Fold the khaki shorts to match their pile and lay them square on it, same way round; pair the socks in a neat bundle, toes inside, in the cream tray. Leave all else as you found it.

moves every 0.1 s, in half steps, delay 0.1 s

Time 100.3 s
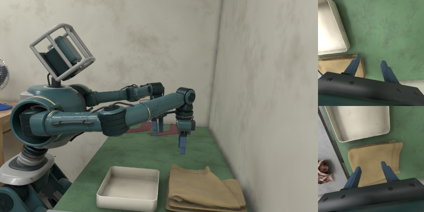C512 R528591484503600501498499600049e469554438 L508596545513599496536499593050e467560612

R485504536502494497500 L514508533501476498500
R485504536501492496500 L515508534500476500500
R484506538501492496500 L516508537500474500500
R484508538502492497500 L518508538501474498500
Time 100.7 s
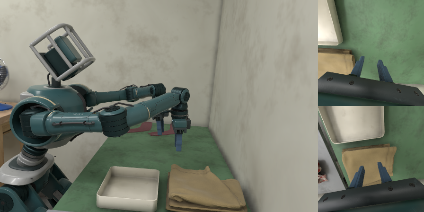C512 R525592492506600502493498600039e470555439 L512598552514599498518499598038e465561615

R483508539502492497500 L517510540501474498500
R484508542501492496500 L517512540501472498500
R483508544501490496500 L517512543501470498500
R483510544501490496500 L519512544501470498500
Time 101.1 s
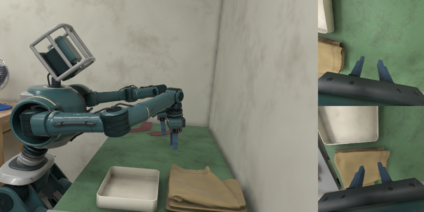C512 R522594500509600503487498599039e471556441 L515600560516599502500498600038e463562618

R482512545502492497500 L518512546500470500500e491498513
R482514545503492495500 L517512547500470500500
R483514544502490494500 L517512547501468498500
R483516547501490496500 L517516547501468498500
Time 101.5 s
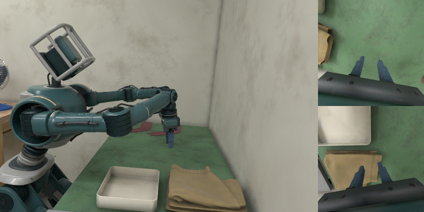C512 R518596509512599505481497598039e472557444 L519602570515599506477498597038e461562621

R482516548501490496500 L518516548501468498500
R483516547502490494500 L518516548501468498500
R482518545503490495500 L518516548501468498500
R482520545503490495500 L517516550501468498500
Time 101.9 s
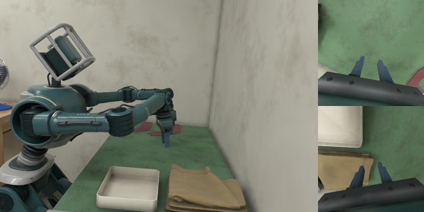C512 R515600520516599507473498596039e473558449 L523606580514598510454498589038e459564624

R484520545502490494500 L515518549501468498500
R483520547501490496500 L515518549501468498500
R484522545501490496500 L515518549500468500500
R484524545502490494500 L515518549500468500500
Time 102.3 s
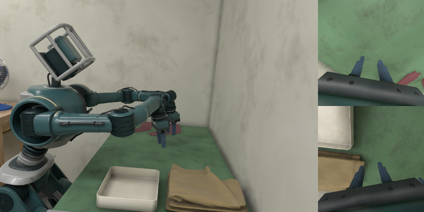C512 R510605531519598510465498594039e474561456 L527610592512598514431498573038e458566626

R484524542503490495500 L514518548501470498500e498502503
R484522542502492497500 L514518548501470498500e495500504
R484524542501492496500 L512518547501470498500e498502503
R486524539502492494500 L513518545501472498500
